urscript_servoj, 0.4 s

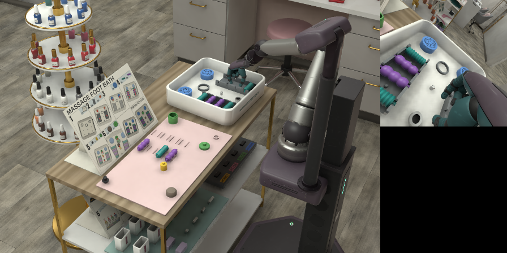R joints 94 30 65 104 -10 31 -33, 463 -269 112, 0 -1 -100, 100 -1 0, 20, tips 15 23 124, 15 71 125, 7 44 73, -10 41 64, -22 40 57. Torso joints 548. Base. Camera -449 1700 1474, 41 -69 -60, -86 -51 0
servoj([1.6396, 0.5293, 1.1306, 1.8143, -0.1711, 0.5448, -0.5680])
rq_move(202)
set_thumb([0.015, 0.023, 0.124])
set_index([0.015, 0.071, 0.125])
set_middle([0.007, 0.044, 0.073])
set_ring([-0.010, 0.041, 0.064])
set_little([-0.022, 0.040, 0.057])
set_torso([0.548])
set_base([0.000, 0.000, 0.0000])

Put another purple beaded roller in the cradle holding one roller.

servoj([1.3889, 0.3424, 1.0881, 1.9226, -0.1546, 0.4449, -0.2911])
rq_move(201)
set_thumb([0.015, 0.022, 0.124])
set_middle([0.006, 0.043, 0.074])
set_ring([-0.010, 0.041, 0.066])
set_little([-0.021, 0.040, 0.059])
set_torso([0.549])
set_base([0.000, 0.000, -0.0001])
